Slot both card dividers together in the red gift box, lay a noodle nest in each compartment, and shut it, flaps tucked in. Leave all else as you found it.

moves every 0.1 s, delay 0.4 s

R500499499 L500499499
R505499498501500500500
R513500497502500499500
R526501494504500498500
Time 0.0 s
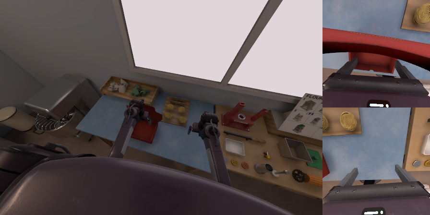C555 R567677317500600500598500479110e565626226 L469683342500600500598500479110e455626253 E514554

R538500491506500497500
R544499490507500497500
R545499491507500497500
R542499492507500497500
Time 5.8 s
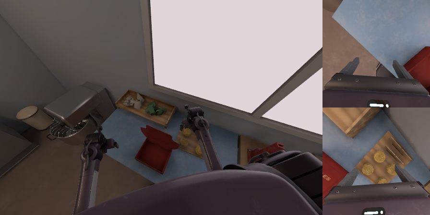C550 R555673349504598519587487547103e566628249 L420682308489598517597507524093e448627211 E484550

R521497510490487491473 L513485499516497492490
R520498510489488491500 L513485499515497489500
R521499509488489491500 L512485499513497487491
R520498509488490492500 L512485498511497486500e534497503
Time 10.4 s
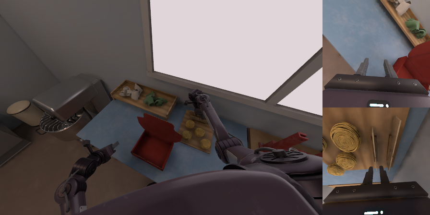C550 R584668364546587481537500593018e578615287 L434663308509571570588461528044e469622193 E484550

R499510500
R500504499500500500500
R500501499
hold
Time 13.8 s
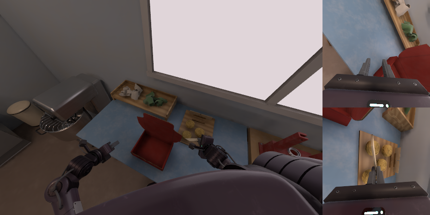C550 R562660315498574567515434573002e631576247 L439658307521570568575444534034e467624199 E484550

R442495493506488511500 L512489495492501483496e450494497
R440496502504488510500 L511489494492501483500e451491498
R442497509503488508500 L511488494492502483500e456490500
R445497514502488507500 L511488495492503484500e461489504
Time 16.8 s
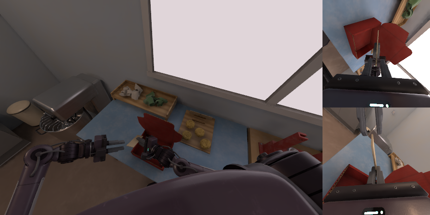C550 R471653313423533554514426566002e596619253 L458639299583545534514426565023e412614204 E484550

L512505505e495497505
L506503501e495497502
hold
hold
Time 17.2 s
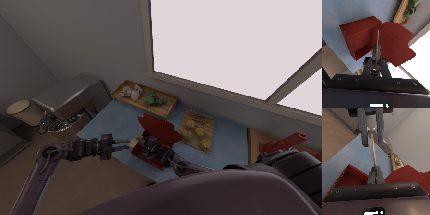C550 R471653314423534554514426566002e596619253 L465642302583545533514426565023e411614206 E484550

hold
hold
hold
L501499500500500500500
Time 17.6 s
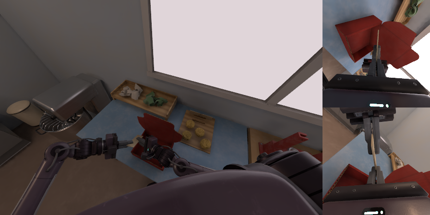C550 R471653314423533554514426566002e596619253 L468644304583545533514426565002e409612207 E484550

hold
L501499499
hold
hold
R501499499500500500518
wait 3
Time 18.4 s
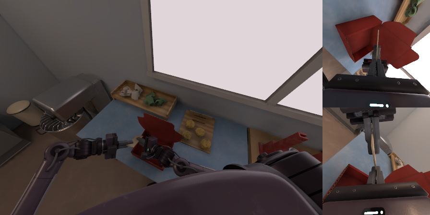C550 R471653314423534554514426566002e596619253 L468644304583545533514426566002e409612207 E484550

hold
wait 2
R505498496
R510496492
R516493488
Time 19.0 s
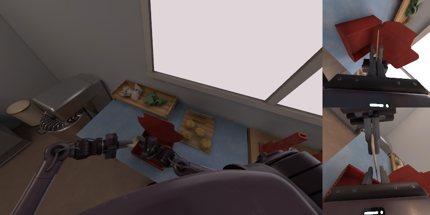C550 R471653314423534554514426566020e597619253 L468644304583545533514426566002e409612207 E484550

R523493484
R536499484497501500500
R548505485493501500500
R554509485491501501500
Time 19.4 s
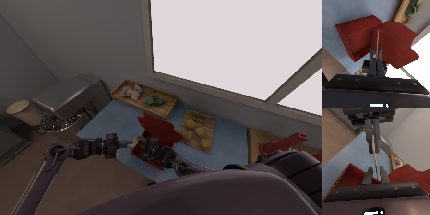C550 R473652312423534554514426566020e599617252 L468644304583545533514426566002e409612207 E484550

R555510484491501501500
R553510483491502501500
R552509483491502501500
R553508487491501501500
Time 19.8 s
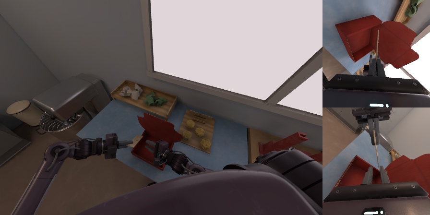C550 R488652306424537553514429570020e613607250 L468644304583545533514426566002e409612207 E484550

R553508492492501500500
R553509500492502500500
R552509508493502501504
R550508517494501501500
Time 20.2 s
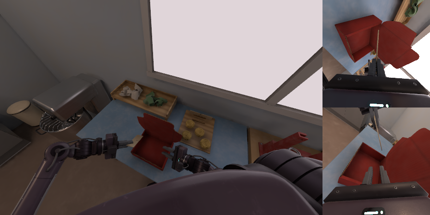C550 R512656299424543549516440579020e628586254 L468644304583545533514426566002e408612207 E484550

R546506525496501500500
R541504534497501500500
R535503539498501501500
R532503543
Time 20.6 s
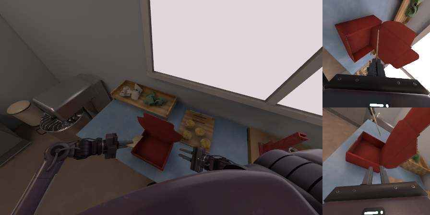C550 R535660300425549544518451585020e632565266 L467644304583545533514426566002e408612207 E484550

R531503544499501500500
R530502545
R530501545499501500500
R531502544498502499503
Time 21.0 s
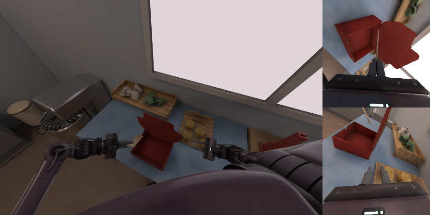C550 R554662314425551542519456588024e631556275 L468644304583545533514426566002e408612207 E484550

R531503544496503497500
R533503543495504495500
R536503541493506494497
R537505537491509492500
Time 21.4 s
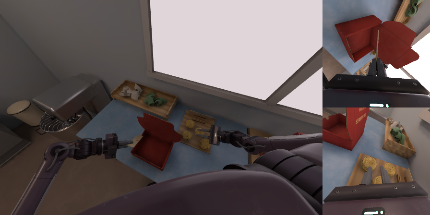C550 R567664335425551542521457588024e631558273 L467644304583545533514426566002e408612207 E484550

R536506534490510490492
R533506528489511489500
R528506522489510490500
R521504515491508491500
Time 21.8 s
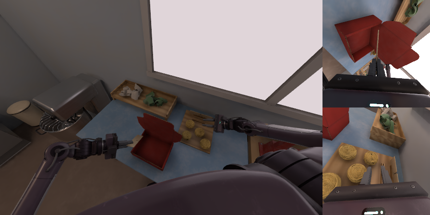C550 R581666355431559542524463590027e631566272 L467644304583545533514426566002e408612207 E484550

R514502509493506493500
R507501503
R501499499499501499500
R500499498500500500503
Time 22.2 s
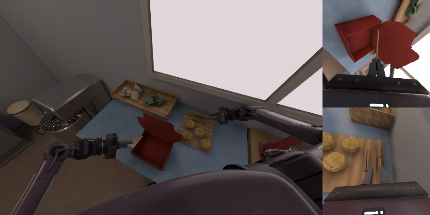C550 R596669369447574542533473590019e628573276 L467644304583545533514426566002e408612207 E484550

hold
hold
hold
R499499498500500500503
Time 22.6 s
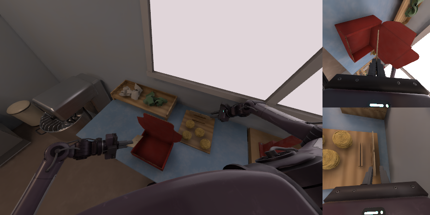C550 R600670371454580539537477590019e626575278 L467644303583545533514426566002e408612207 E484550

R499498498500500500503
R499498498500500500503
R499498499500500499503
R499499499500500499496
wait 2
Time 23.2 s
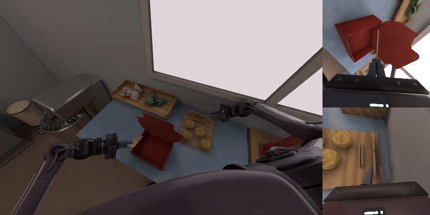C550 R600670371454580539537477590019e626575278 L467644303583545533514426566002e408612207 E484550

hold
hold
hold
hold
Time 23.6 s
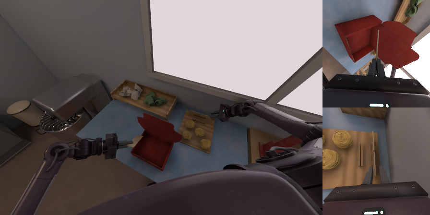C550 R600670371455580539536477590018e626575278 L467644303583545533514426566002e408612207 E484550

R499499498
hold
R499498498
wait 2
R496505500496501503500
R492511501492501505500
R492513501491501505500
R496512499492500503482
R498509498
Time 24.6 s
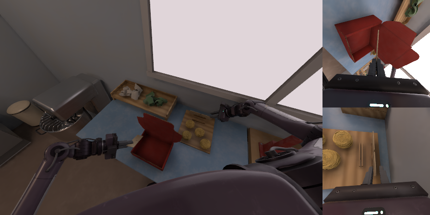C550 R599670371455580539536477590018e626574278 L467644303583545533514426566002e408612207 E484550

R499504498499500500500
R500501498
hold
hold
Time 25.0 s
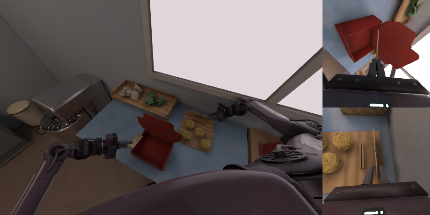C550 R597675372450581529539491592018e619582285 L467644303583545533514426566002e408612206 E484550

hold
hold
hold
hold
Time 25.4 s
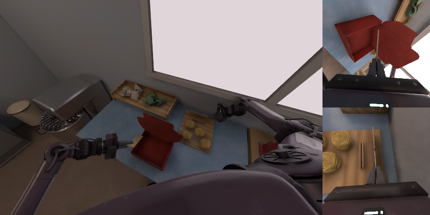C550 R597677372450582529539492592002e618583287 L467644303583545533514426566002e408612207 E484550

R499495498
R498491498
R498488497501500500500
R499487496502500500500
R497489492503500499500
R495490488504500498500
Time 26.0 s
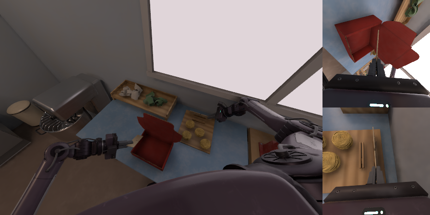C550 R597677372450582528538492592002e618582286 L467644303583545533514426566002e408612206 E484550

R493490482504500498500
R491490479
R492493486
R496497495
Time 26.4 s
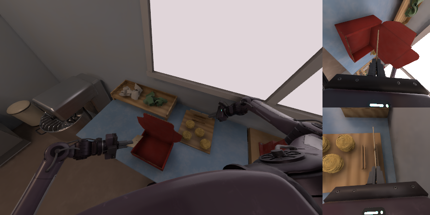C550 R596672370450581530538489592002e622579282 L467644303583545533514426566002e408612206 E484550

hold
hold
R500498498
R500494497501500500500e500496500 L499495498e500496502
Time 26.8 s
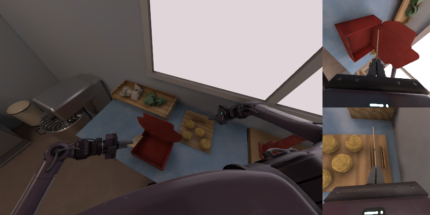C550 R594669364452581533538485591002e628570276 L467644304583545533514426566002e408612207 E484550

R499488498e500490500 L499489498e500489502
R499482499e499484501 L499482499e500483502
R499476499e500479501 L500477499e499480502
R500473498e501477500 L500474499e499479502
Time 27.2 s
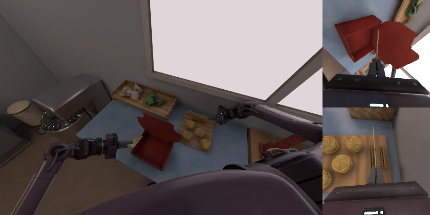C550 R593669364452581533538485591002e628570276 L467644303583545533514426566002e408612207 E484550

R500476498e500479500 L499477498e500480502
R499479498e499482501 L499480498e500480502
R499478499e499482501 L500479499e500480502
R499478499e499482500 L499479499e500480502
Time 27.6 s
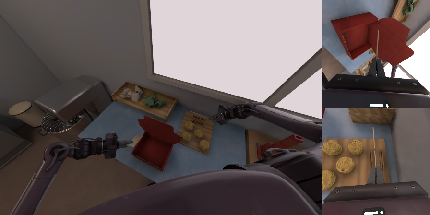C550 R593668364452581534538485591002e629569276 L468643304583545533514426566002e408612207 E484550

R499479498e499482500 L499480499e500480502
R500479497e499482500 L499479498e500480502
R500478498e499481501 L499479498e500480502
R499480498e499484501 L500481498e500480502
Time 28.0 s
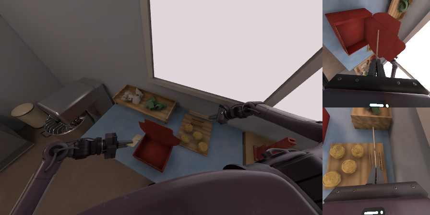C550 R593667364452581534538485591002e629568276 L468642304583545533514426566002e408612207 E484550

R499485499e497489501 L500486499e501481502
R500493498 L499493499e501489502
hold
hold
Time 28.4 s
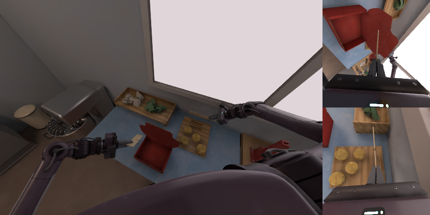C550 R593667363452581534538485591002e629568276 L467642303583545533514426566002e408612207 E484550

R499497499
hold
hold
B500503495
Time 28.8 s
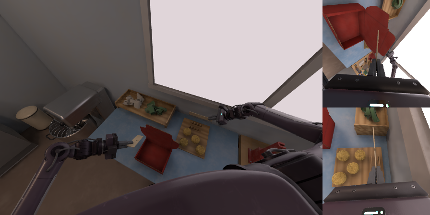C550 R594669363452581534538485591002e628570276 L467644303583545533514426566002e408612207 E484550

B500509484
B500516471
B500523460
B501530449
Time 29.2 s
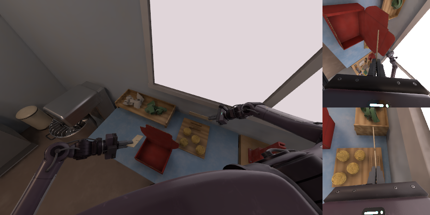C550 R593669363452581534538485591002e628570276 L467644303583545533514426566002e408612207 E484550

B501535440
B501539433
B502541429
B503542426
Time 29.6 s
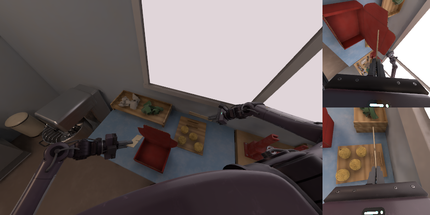C550 R593669363451581534538485591002e627570275 L467644303583545533514426566002e407612206 E484550

B502542426
B502541428
B502539433
B501535439
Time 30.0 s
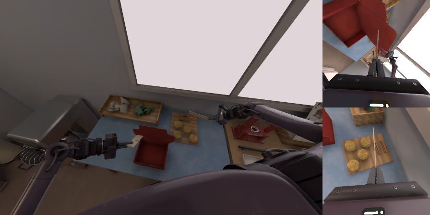C550 R593669364452581534538485591002e628570276 L467644304583545533514426566002e408612207 E484550

B501529448
B501523459
B500517471
B500509483
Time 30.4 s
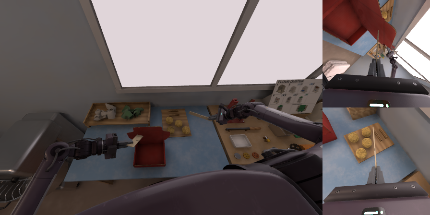C550 R593669364452581534538485591002e628570276 L468644304583545533514426566002e408612207 E484550

hold
hold
hold
hold
